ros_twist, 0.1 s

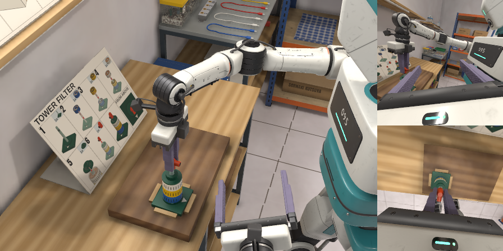R 568 -18 1007, 0 0 -100, -35 -94 0, 21. L 379 156 1144, -7 -100 -7, -95 4 31, 128. Camera 518 733 1862, 0 -73 -69, -100 -1 1

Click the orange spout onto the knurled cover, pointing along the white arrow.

right_twist: {linear: {x: 0.001, y: -0.004, z: -0.025}, angular: {x: 0.00, y: 0.00, z: 0.00}}
right_gripper: {position: 0.000}
left_twist: {linear: {x: 0.000, y: 0.000, z: 0.000}, angular: {x: 0.00, y: 0.00, z: 0.00}}
left_gripper: {position: 0.128}
